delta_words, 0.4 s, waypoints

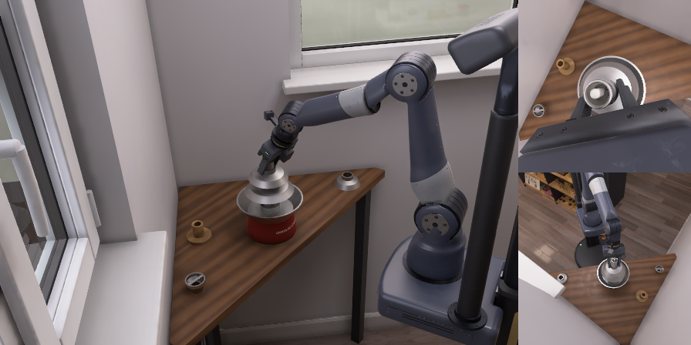R -28 866 1414, -36 87 34, 67 -2 74, 45. Camera 1102, -3 53 85, 100 6 0

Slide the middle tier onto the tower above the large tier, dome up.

R down 3 near 1 tipaway 0 open 17
